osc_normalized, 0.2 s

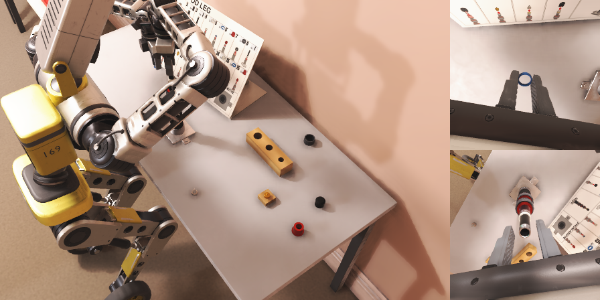R 335 -3 292, 0 0 -100, 61 79 0, 34. L 392 223 114, 0 0 -100, -13 -99 0, 20. Base. Camera -117 -929 1186, 35 51 -78, 82 -57 0

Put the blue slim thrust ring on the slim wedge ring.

[0.010, -0.054, 0.170, 0.000, 0.000, 0.000, 0.38, -0.025, -0.125, 0.296, 0.000, 0.000, 0.000, 1.00, 0.000, 0.000, 0.000]
